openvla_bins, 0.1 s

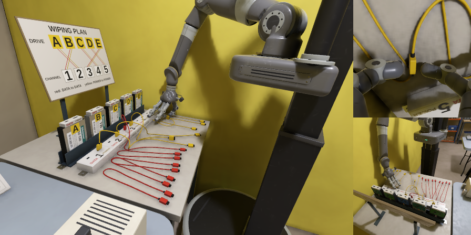R -59 -7 1125, -13 93 34, -66 17 -73, 24, tips 0 -24 158, 30 125 157, 0 23 160, -30 129 152. Base. Camera 454, 8 -92 -39

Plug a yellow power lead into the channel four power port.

128 128 128 128 128 128 28 128 130 128 128 128 128 128 126 128 128 128 128 128 128 128
